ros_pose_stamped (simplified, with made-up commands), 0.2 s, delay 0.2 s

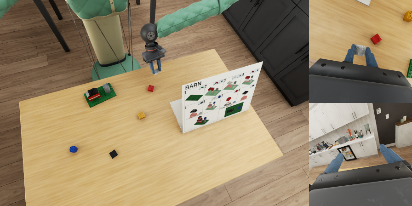R 689 -381 677, 99 15 -7, 13 -98 -14, 110. L 558 159 81, 47 5 -88, 9 -100 -1, 31. Camera 1038 -111 857, -35 21 -91, 39 92 6
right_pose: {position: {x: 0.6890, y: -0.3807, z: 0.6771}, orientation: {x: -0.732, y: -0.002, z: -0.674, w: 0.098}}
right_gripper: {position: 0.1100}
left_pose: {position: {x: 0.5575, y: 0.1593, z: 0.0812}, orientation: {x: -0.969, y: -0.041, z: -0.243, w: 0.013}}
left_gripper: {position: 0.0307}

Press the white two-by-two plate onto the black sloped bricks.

right_pose: {position: {x: 0.6890, y: -0.3812, z: 0.6772}, orientation: {x: -0.732, y: -0.003, z: -0.674, w: 0.098}}
left_pose: {position: {x: 0.5578, y: 0.0561, z: 0.0945}, orientation: {x: -0.969, y: -0.048, z: -0.244, w: 0.013}}
left_gripper: {position: 0.0188}
